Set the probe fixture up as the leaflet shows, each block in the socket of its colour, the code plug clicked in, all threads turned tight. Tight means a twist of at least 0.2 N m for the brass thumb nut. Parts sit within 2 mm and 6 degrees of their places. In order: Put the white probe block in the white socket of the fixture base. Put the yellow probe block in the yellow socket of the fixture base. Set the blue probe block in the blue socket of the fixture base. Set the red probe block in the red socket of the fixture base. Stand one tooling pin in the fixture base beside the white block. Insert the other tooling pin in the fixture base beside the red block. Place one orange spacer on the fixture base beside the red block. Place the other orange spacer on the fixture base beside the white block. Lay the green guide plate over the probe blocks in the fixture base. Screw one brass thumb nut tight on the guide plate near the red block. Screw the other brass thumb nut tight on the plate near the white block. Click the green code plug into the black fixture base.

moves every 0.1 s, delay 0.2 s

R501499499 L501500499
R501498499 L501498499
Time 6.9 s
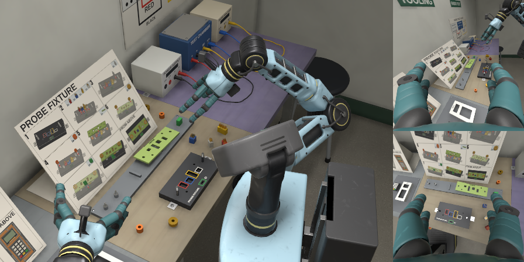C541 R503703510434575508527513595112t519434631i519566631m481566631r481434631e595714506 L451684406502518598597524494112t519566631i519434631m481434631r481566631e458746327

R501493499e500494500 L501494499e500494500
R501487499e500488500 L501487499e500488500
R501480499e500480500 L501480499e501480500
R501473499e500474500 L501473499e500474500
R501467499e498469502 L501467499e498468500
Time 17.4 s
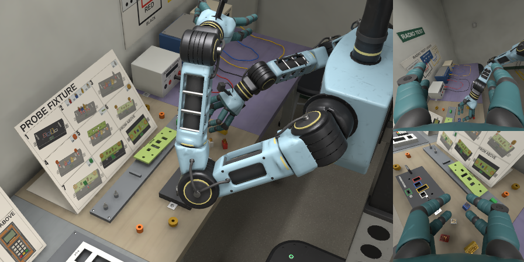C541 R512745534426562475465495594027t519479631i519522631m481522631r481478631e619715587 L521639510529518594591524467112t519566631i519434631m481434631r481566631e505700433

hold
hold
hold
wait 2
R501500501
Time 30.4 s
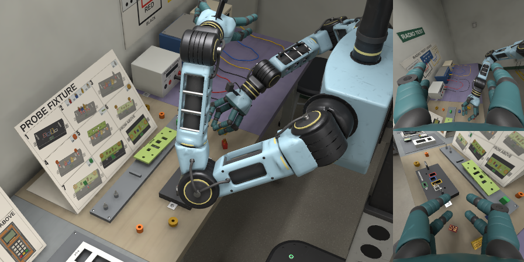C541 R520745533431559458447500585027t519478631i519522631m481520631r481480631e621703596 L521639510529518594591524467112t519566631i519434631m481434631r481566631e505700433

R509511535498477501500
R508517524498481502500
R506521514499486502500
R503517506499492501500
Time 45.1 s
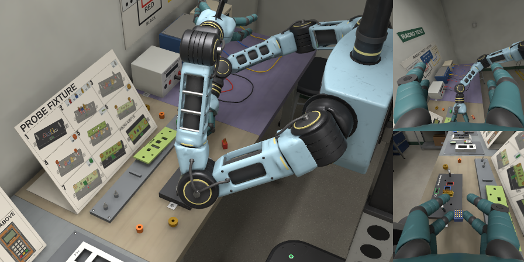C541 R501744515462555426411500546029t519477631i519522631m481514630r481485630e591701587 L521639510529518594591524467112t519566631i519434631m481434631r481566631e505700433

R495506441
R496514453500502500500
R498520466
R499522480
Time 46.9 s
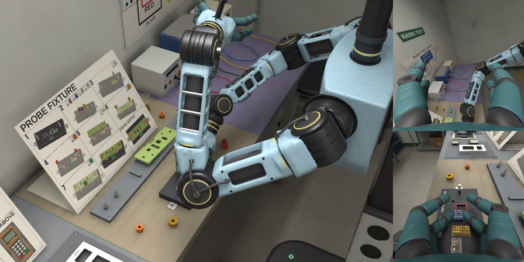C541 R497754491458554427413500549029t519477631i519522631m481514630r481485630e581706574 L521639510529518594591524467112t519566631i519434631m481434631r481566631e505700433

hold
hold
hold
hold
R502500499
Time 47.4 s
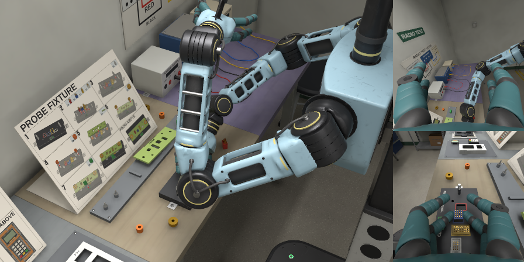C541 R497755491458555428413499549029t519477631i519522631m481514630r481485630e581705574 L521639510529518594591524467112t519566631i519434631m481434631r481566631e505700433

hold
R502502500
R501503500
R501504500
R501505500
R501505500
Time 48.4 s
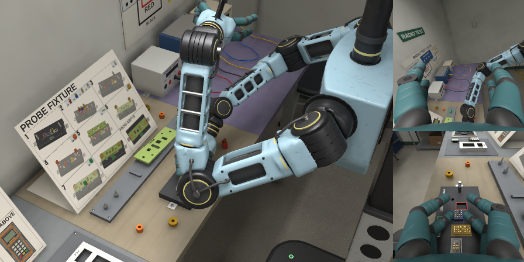C541 R497757490458555428413499549029t519477631i519522631m481514630r481485630e581707573 L521639510529518594591524467112t519566631i519434631m481434631r481566631e505700433

Rm500508499r500491500
Rr500491499
Rm500507498r500491499
Rm500503500r500491500
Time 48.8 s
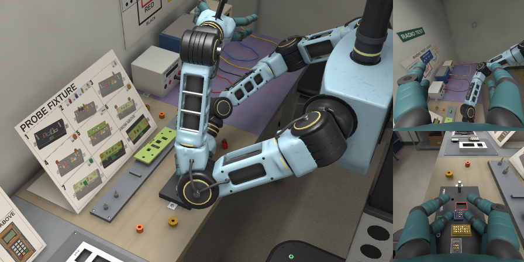C541 R497757490458555428413499549029t519477631i519522631m481518630r481482629e581707573 L521639510529518594591524467112t519566631i519434631m481434631r481566631e505700433

R502500500m500500501r500494502
Rm500498501r500501502
Rm500497501r500506502
Rr500507502
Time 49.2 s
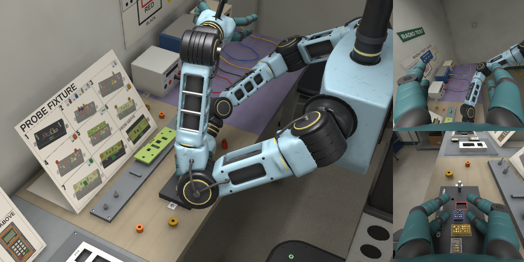C541 R497757491458555428413500549029t519477631i519522631m481522629r481476629e581707573 L521639510529518594591524467112t519566631i519434631m481434631r481566631e505700433

Rr500507502
R500501500500500500500r500509501
Rr500510499
Rr500510496
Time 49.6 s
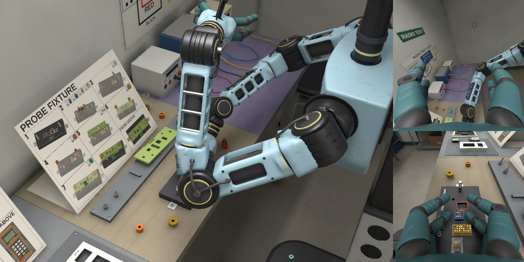C541 R498757490459555427413500549029t519477631i519522631m481520630r481480632e581707573 L521638510529518594591524467112t519566631i519434631m481434631r481566631e505700433

Rr500503497
R500497500r500496498
R501488501r500493498e497491505
R503479504500502500500m500501500r500493499
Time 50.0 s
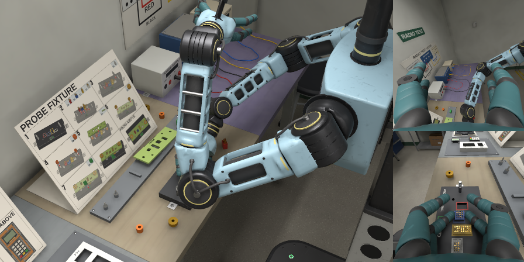C541 R498757490459555427413500549029t519477631i519522631m481519630r481485630e581707573 L521639510529518594591524467112t519566631i519434631m481434631r481566631e505700433

R508471510500506500500r500497500
R516473521501512500500m500500501r500500502
R526479533500519500500
R533486541500524499500
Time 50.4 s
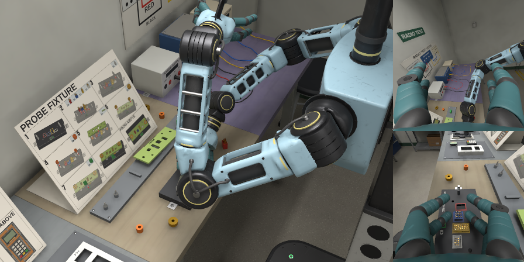C541 R498751492456555429415500553029t519477631i519522631m481520630r481479629e581703576 L521639510529518594591524467112t519566631i519434631m481434631r481566631e505700433

R536491545499529499500
R535494547500532500500
R534496550500534500500
R532498550501534500500
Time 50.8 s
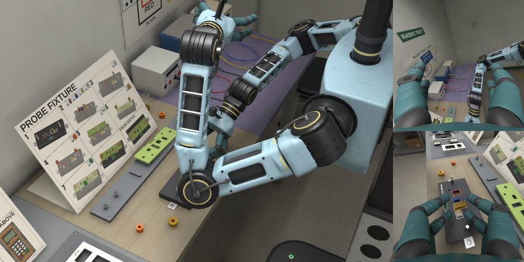C541 R508747505440557444432501573029t519477631i519522631m481520631r481480631e593701588 L521639510529518594591524467112t519566631i519434631m481434631r481566631e505700433

R532501550501532500500
R530505545501528500500
R527510540501523500500e543506500
R521514530501517500500
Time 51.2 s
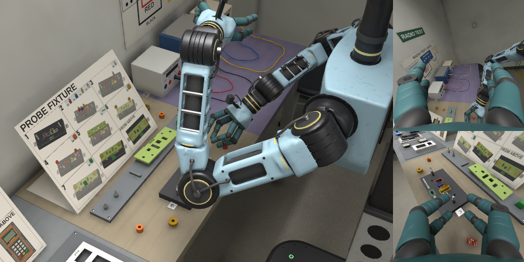C541 R519746521424557468462501592029t519477631i519522631m481520631r481480631e615711590 L521639510529518594591524467112t519566631i519434631m481434631r481566631e505700433

R513519519501511500500
R507518510
R504512504500503500500
hold
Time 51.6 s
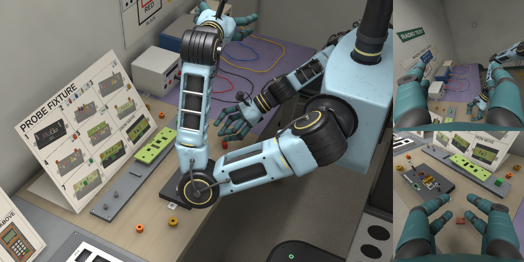C541 R525751531420557482479500598029t519477631i519522631m481520631r481480631e627712590 L521639510529518594591524467112t519566631i519434631m481434631r481566631e505700433

hold
hold
hold
R500503500t500498500i500502500m500505500r500495500
R500506500
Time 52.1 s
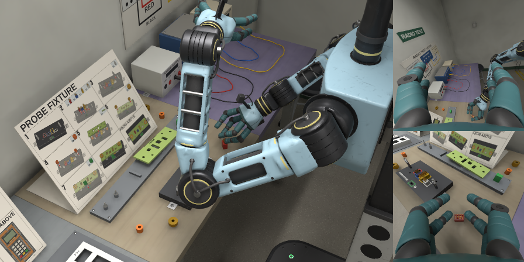C541 R525753532420557484480500598029t519477631i519522631m481520631r481480631e628713589 L521639510529518594591524467112t519566631i519434631m481434631r481566631e505700433

R500507500
R500507500
R500509500
R501511500
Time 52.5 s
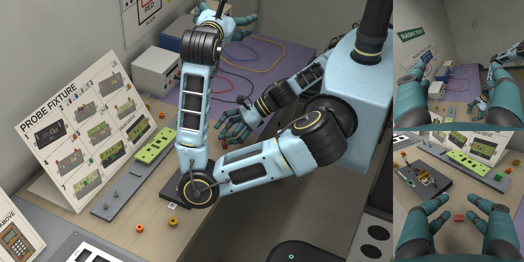C541 R525755532420557484480500598033t519475631i519524631m481524631r481476631e629714588 L521639510529518594591524467112t519566631i519434631m481434631r481566631e505700433

R501512500
R501511500
R501508500
hold
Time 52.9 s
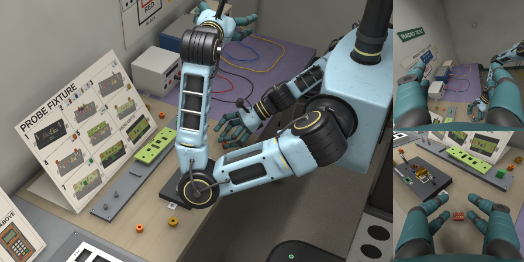C541 R525758532420557484480500598033t519475631i519524631m481524631r481476631e629715587 L521639510529518594591524467112t519566631i519434631m481434631r481566631e505700433

hold
hold
hold
Rm500493502r500507502
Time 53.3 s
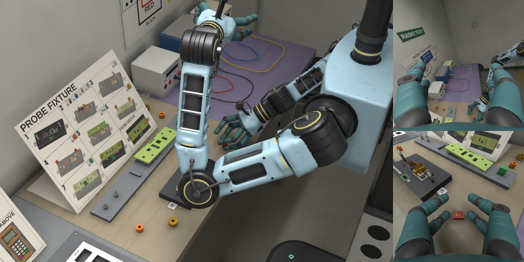C541 R525760532420557484480500598033t519475631i519524631m481524631r481475631e629716587 L521639510529518594591524467112t519566631i519434631m481434631r481566631e505700433

R501499499m500484495r500516495
Rm500484495r500516495
Rm500484494r500516494
Rm500485494r500515494
hold
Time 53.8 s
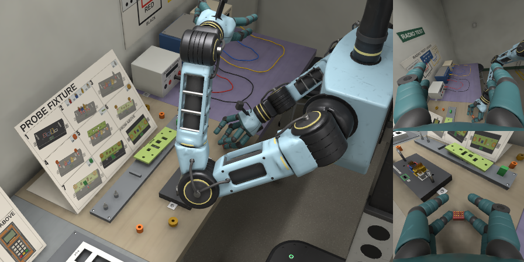C541 R525760532420557484480500598033t519475631i519524631m481517630r481483630e629716587 L521639510529518594591524467112t519566631i519434631m481434631r481566631e505700433

Rm500485494r500515494
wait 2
R500492500
R500484499500498500500e494491508
R498473496500495500500
R495465491500491500500
R488462481500486500500
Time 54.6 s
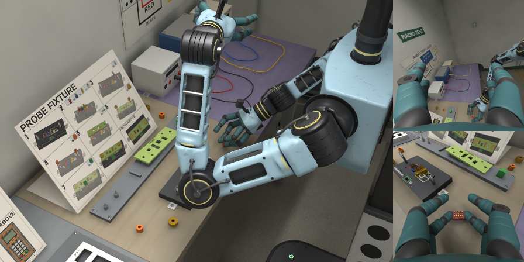C541 R525757532420557483479500598033t519475631i519524631m481517630r481483630e629715587 L521639510529518594591524467112t519566631i519434631m481434631r481566631e505700433

R480463470500482500500
R471470458500477500500
R465479449500473500500e437485497
R462488444500470500500e430480491
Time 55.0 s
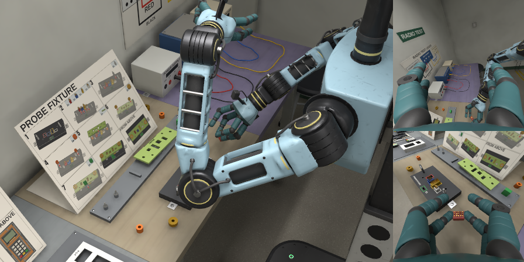C541 R520745525423557471465500594033t519475631i519524631m481517630r481484630e622710591 L521639510529518594591524467112t519566631i519434631m481434631r481566631e505700433

R461492442500469500500e426473486
R460495442500470500500
R461498444500471500500
R463505449500475500500
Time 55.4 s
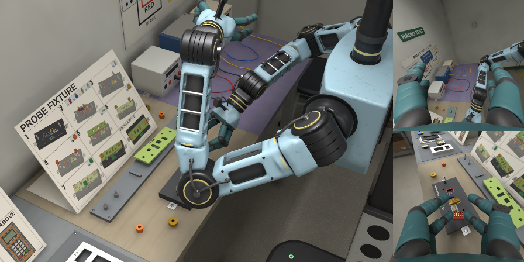C541 R508742507437558448437500577033t519475631i519524631m481517630r481484630e600705589 L521639510529518594591524467112t519566631i519434631m481434631r481566631e505700433

R467512456500479501500
R476520467499484501500
R484526477499488501500
R492526488499492501500
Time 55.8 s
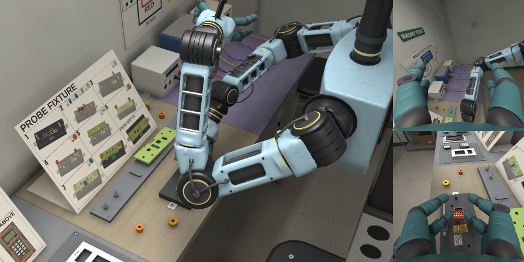C541 R496744490454558433418500557033t519475631i519524631m481517630r481484630e580698579 L521639510529518594591524467112t519566631i519434631m481434631r481566631e505700433

R498524494
R500516498
hold
hold
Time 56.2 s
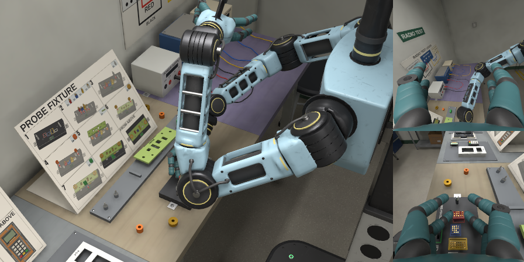C541 R493753486460557428413500549033t519475631i519524631m481517630r481484630e576704569 L521639510529518594591524467112t519566631i519434631m481434631r481566631e505700433

hold
hold
hold
R501500500501501500500
R501501499
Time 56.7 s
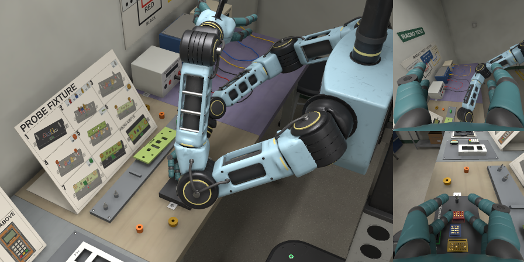C541 R493754486460557428413500549033t519475631i519524631m481517630r481484630e576705568 L521639510529518594591524467112t519566631i519434631m481434631r481566631e505700433

R501502499
R501503500
hold
hold
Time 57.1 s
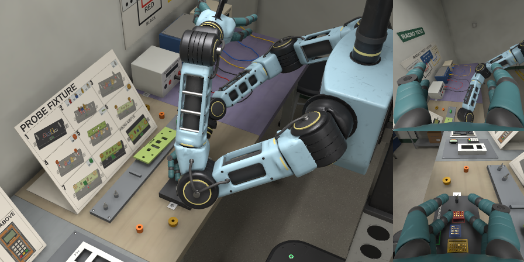C541 R493754486459558429413500550033t519475631i519524631m481517630r481484630e576704568 L521639510529518594591524467112t519566631i519434631m481434631r481566631e505700433

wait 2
R502499500
hold
R502500500
R502501500
R502503500
R501504500
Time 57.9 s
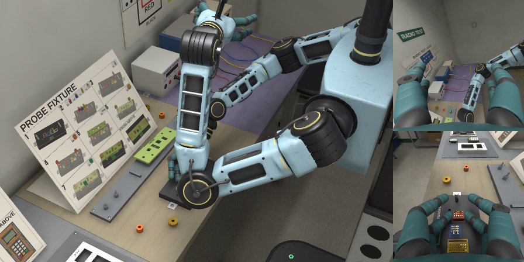C541 R493755486459558429413500550033t519475631i519524631m481517630r481484630e576705568 L521639510529518594591524467112t519566631i519434631m481434631r481566631e505700433

R501505500
R501505500
hold
hold
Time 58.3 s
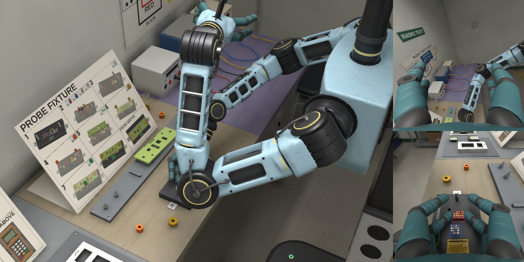C541 R493756486459558429413500550033t519475631i519524631m481517630r481484630e576706567 L521639510529518594591524467112t519566631i519434631m481434631r481566631e505700433

hold
Rm500505500r500495500
Rm500509500r500491500
Rm500508499r500492499
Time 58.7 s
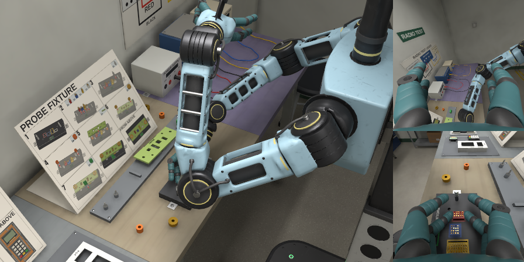C541 R493757486459558429413500550033t519475631i519524631m481517630r481484630e576706567 L521639510529518594591524467112t519566631i519434631m481434631r481566631e505700433

Rm500509499r500491499
Rm500509499r500491499
R502500500m500506500r500493500
hold
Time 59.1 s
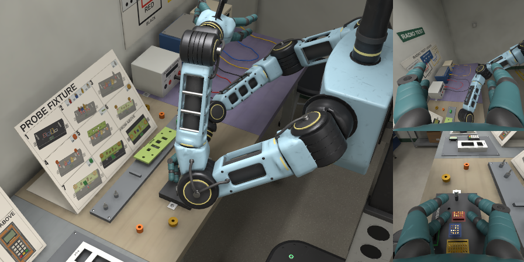C541 R493757486459558429413500550033t519475631i519524631m481525629r481476629e576706567 L521639510529518594591524467112t519566631i519434631m481434631r481566631e505700433

hold
hold
R501491500 Lt500488500i500512500m500512500r500488500
R502481501e496487508
R503470506500502500500 Lt500489500i500511500m500511500r500489500
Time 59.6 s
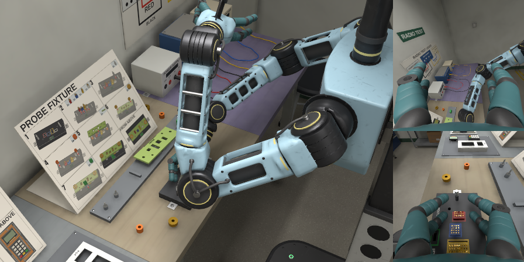C541 R493757486459558429413500550033t519475631i519524631m481529629r481471629e576706567 L521639510529518594591524467112t519564631i519436631m481436631r481564631e505700433

R507464513500505500500 Lt500489499i500510499m500510499r500490499
R514466527500509500500 Lt500489500i500511500m500511500r500489500
R521472542500512500500 Lt500489500i500511500m500511500r500489500
R527481553500516500500 Lt500488500i500512500m500512500r500488500
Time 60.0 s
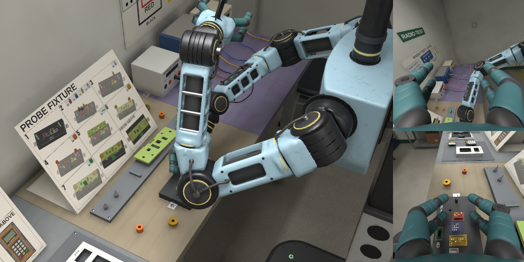C541 R494747489456558432416500554033t519475631i519524631m481529629r481470629e577699575 L521639510529518594591524467082t519548631i519450631m481450631r481550631e505700433

R529488560499518500500 Lt500488500i500512500m500512500r500488500
R531493562499521500500 Lt500488500i500511500m500511500r500489500
R531496563499522500500 Lt500488500i500512500m500512500r500488500
R531497564500522500500 Lt500488500i500512500m500512500r500488500
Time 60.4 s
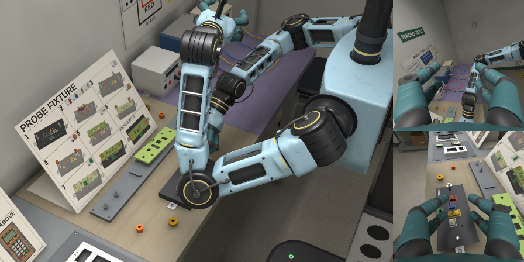C541 R501742505445558440426500567033t519475631i519524631m481529629r481470629e586695586 L521639510529518594591524467058t519536631i519462631m481462631r481538631e505700433

R530498564500522500500 Lt500488500i500512500m500512500r500488500
R530498563500521501500e560497519 Lt500495500i500512500m500512500r500488500
R529499561500520501500 Lt500496500i500506500m500506500r500494500
R527499556500517500500 Lt500499500
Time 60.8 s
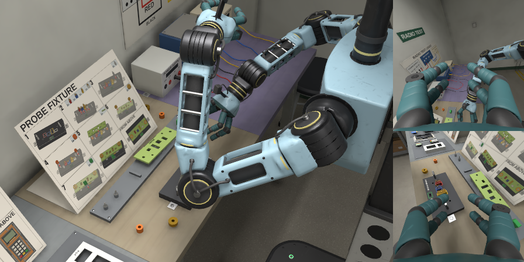C541 R511741526432558454444500583033t519475631i519524631m481529629r481470629e606697596 L521639510529518594591524467031t519521631i519475631m481475631r481525631e505700433

R524499551500514500500 Lt500493498i500508497m500508497r500492497
R520499543500511500500 Lt500499500i500502500m500502500r500498500
R516499535500508500500
R511500523
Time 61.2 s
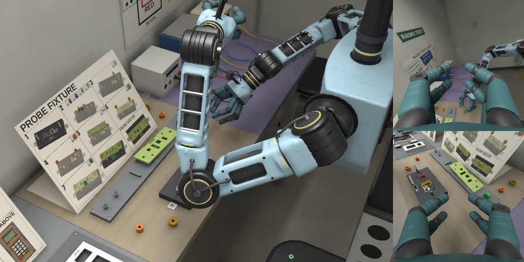C541 R519741544425557468461500592033t519475631i519524631m481529629r481470629e624695600 L521639510529518594591524467019t519517630i519482630m481482630r481518630e505700433

hold
hold
hold
hold
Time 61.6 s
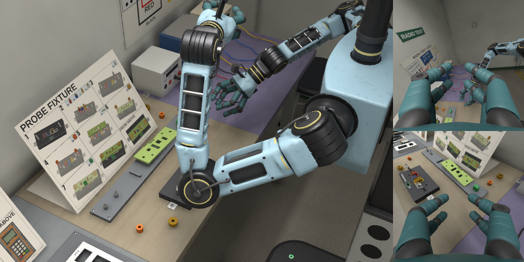C541 R523741552423557472466501594033t519475631i519524631m481529629r481470629e631691601 L521639510529518594591524467021t519519631i519481631m481481631r481519631e505700433

hold
hold
L502499499
L502499498
R501499499
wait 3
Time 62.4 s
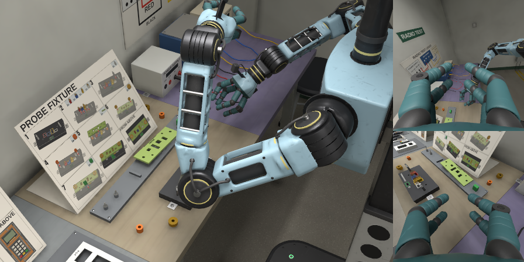C541 R523741552423557472466500594033t519475631i519524631m481529629r481470629e631691601 L521638510529518594591524467021t519519631i519481631m481481631r481519631e505700433

L501499499500500499500
L502499499500501495500
L504497500500503486500e502503498
L506495499500506474500e504506495
L506491499499508461500e505508492
L503486497497511448500e506511490
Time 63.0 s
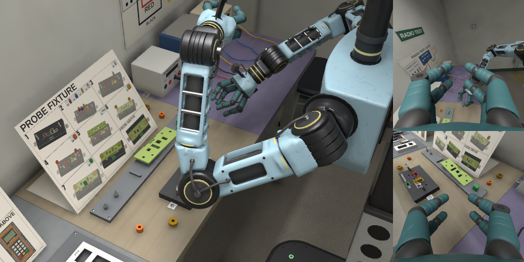C541 R523740552423557472466500594033t519475631i519524631m481529629r481470629e632691601 L522638510531517594592519466022t519519631i519481631m481481631r481519631e506701433

L498481495495515434500e508513488
L488476491493519421500e510515486
L473473488491523409500e513517484
L454473486489527399500e515518482
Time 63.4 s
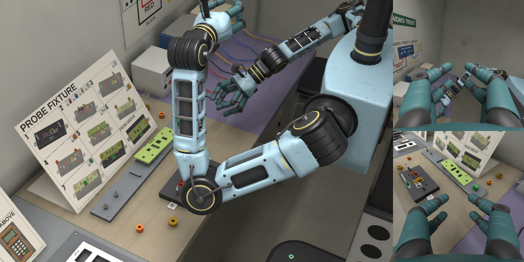C541 R523741552423557472466500594033t519475631i519524631m481529629r481470629e632691601 L523634510546500589585470456022t519519631i519481631m481481631r481519631e507703430

L431477484489533389500e517518481
L407489483491538382500e518518479
L385509482495542376500
L368536481501545372500
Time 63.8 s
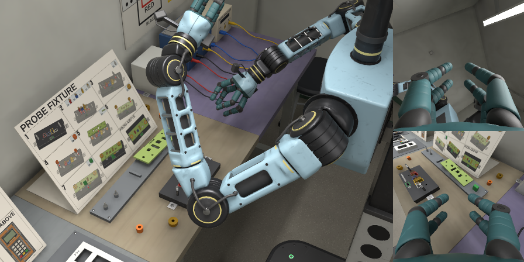C541 R523740552423557472466500594033t519475631i519524631m481529629r481470629e632691601 L511624506546458578499412452022t519519631i519481631m481481631r481519631e511708424

L359566480509545370500
L361598478519542370500
L374627475527536372500
L394649471533527375500
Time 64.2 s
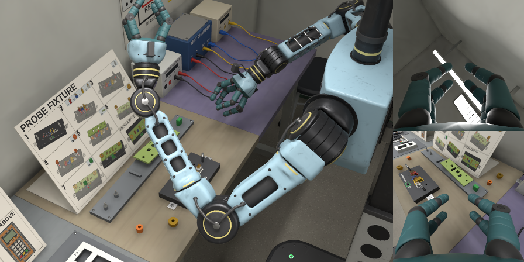C541 R523741552423557472466500594033t519475631i519524631m481529629r481470629e632691601 L470630500494429570401495487022t519519631i519481631m481481631r481519631e517713416

L420663468537518381500
L447667466539508389500e519506482
L473660465538499399500e517505484
L493643465535492410500e515503486
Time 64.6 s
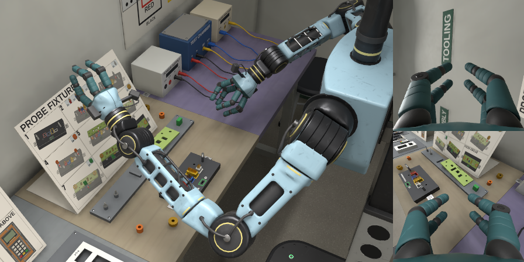C541 R523740552423557472466500594033t519475631i519524631m481529629r481470629e632691601 L431674492434463566480593532022t519519631i519481631m481481631r481519631e524716408

L508622466530488423500e512502488
L516598470524486436500e510501490
L518575475519487449500e507500492
L516552481513489463500e504500495
